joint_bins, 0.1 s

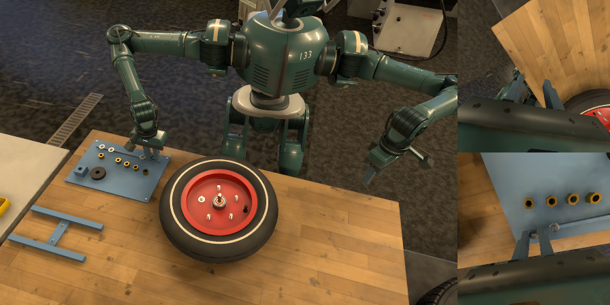R joints 98 96 -115 125 -100 77 40, 299 -408 37, 0 0 -100, -18 -98 0, 20. L joints 101 61 -88 111 -81 98 90, 418 269 195, 0 -1 -100, 63 -78 1, 39. Torso joints 400. Base. Camera 981 -126 894, -65 -2 -76, -8 100 5

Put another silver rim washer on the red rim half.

133 121 138 128 138 140 134 0 128 128 128 127 128 128 128 91 128 128 128 128
